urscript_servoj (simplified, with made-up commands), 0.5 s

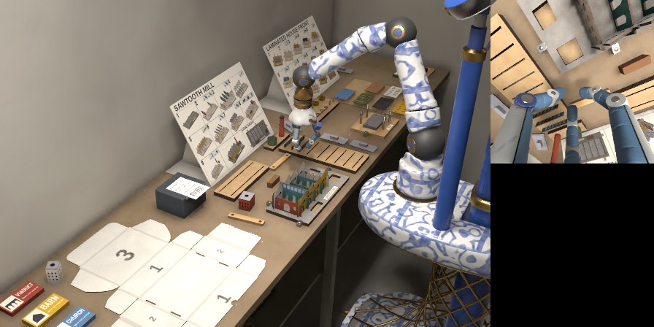R joints 39 26 52 112 -26 54 -6, 469 16 78, -1 -1 -100, 85 52 -1, 27, tips 0 -21 146, 19 11 147, -19 11 146. Torso joints 515. Base. Camera -367 1712 1180, 45 -72 -53, -85 -53 -1
servoj([0.6880, 0.4586, 0.9023, 1.9523, -0.4522, 0.9505, -0.1101])
rq_move(207)
set_thumb([0.000, -0.021, 0.146])
set_index([0.019, 0.011, 0.147])
set_middle([-0.019, 0.011, 0.146])
set_torso([0.515])
set_base([0.000, 0.000, 0.0000])

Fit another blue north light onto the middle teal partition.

servoj([0.7357, 0.5475, 0.7570, 1.8270, -0.4567, 0.9512, 0.0442])
rq_move(206)
set_index([0.019, 0.010, 0.147])
set_middle([-0.018, 0.010, 0.146])
set_base([0.000, 0.000, -0.0001])
